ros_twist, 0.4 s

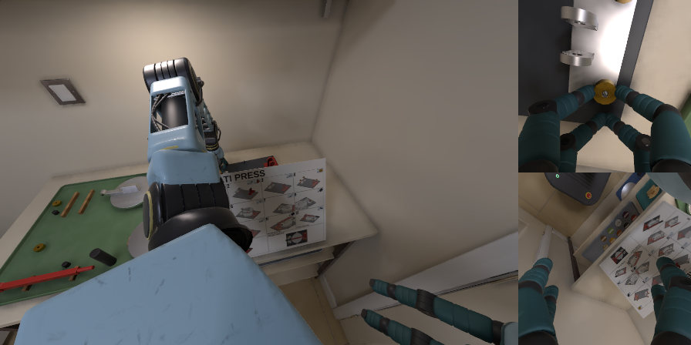R 263 -25 1157, 1 39 -92, -48 81 34, 112, tips 19 -66 131, 19 66 131, -19 66 131, -19 -66 131. L 213 679 853, 0 0 -100, -100 7 0, 18, tips 19 17 130, 19 -17 131, -19 -4 131, -19 5 130. Base. Head 60 46. Camera 92 72 1437, 35 60 -72, 87 -50 0

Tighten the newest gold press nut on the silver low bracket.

right_twist: {linear: {x: 0.000, y: 0.000, z: 0.000}, angular: {x: 0.00, y: 0.00, z: 0.00}}
right_gripper: {position: 0.112}
right_thumb: {thumb_x: 0.000, thumb_y: 0.000, thumb_z: 0.000}
right_index: {index_x: 0.000, index_y: 0.000, index_z: 0.000}
right_middle: {middle_x: 0.000, middle_y: 0.000, middle_z: 0.000}
right_ring: {ring_x: 0.000, ring_y: 0.000, ring_z: 0.000}
left_twist: {linear: {x: 0.002, y: -0.002, z: -0.001}, angular: {x: 0.00, y: 0.00, z: -0.17}}
left_gripper: {position: 0.003}
left_thumb: {thumb_x: 0.000, thumb_y: 0.000, thumb_z: 0.000}
left_index: {index_x: 0.003, index_y: 0.000, index_z: 0.000}
left_middle: {middle_x: 0.000, middle_y: 0.000, middle_z: 0.000}
left_ring: {ring_x: 0.000, ring_y: 0.000, ring_z: 0.000}
cmd_vel: {linear: {x: 0.000, y: 0.000}, angular: {z: 0.000}}
head: {pan: 0.00, tilt: 0.00}
